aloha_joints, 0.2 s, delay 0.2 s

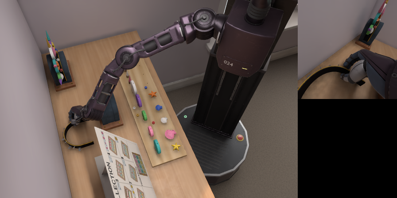R joints 67 52 -116 46 60 -58 155, 466 -582 28, 33 -23 -91, -57 -82 0, 22, tips 12 22 104, 20 56 105, 5 57 105, -9 34 56, -18 33 51. Torso joints 696. Base. Camera 907 -7 1215, -49 -22 -84, -42 91 0
[1.161, 0.905, -2.020, 0.804, 1.050, -1.020, 2.708, 0.27, 0.012, 0.022, 0.104, 0.020, 0.056, 0.105, 0.005, 0.057, 0.105, -0.009, 0.034, 0.056, -0.018, 0.033, 0.051, 0.696, 0.000, 0.000, 0.000]

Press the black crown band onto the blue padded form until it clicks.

[1.144, 0.889, -2.014, 0.772, 1.057, -1.008, 2.699, 0.27, 0.012, 0.022, 0.104, 0.020, 0.056, 0.105, 0.005, 0.057, 0.105, -0.009, 0.033, 0.055, -0.018, 0.033, 0.050, 0.696, 0.000, 0.000, 0.000]
